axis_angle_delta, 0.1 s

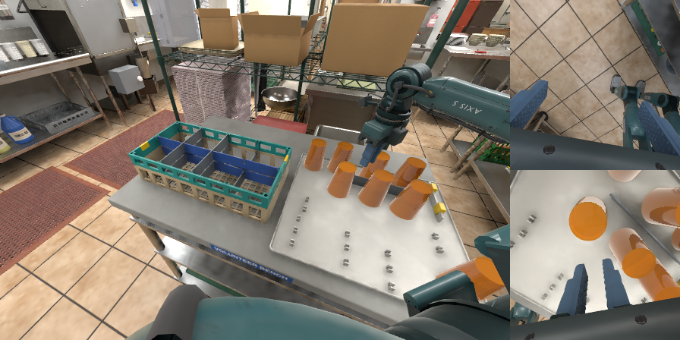R 415 -453 176, 1 0 -100, 23 -97 0, 20. L 374 433 257, 0 0 -100, 0 -100 0, 110. Base. Head -18 42. Camera 109 -25 517, 71 -23 -67, -30 -95 0

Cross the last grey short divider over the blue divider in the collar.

right position: -0.4 -3.8 0.2; rotation: -0.02 -0.05 1.00 9.0
left position: 0.0 0.0 0.0
base: 0.0 0.0 0.0
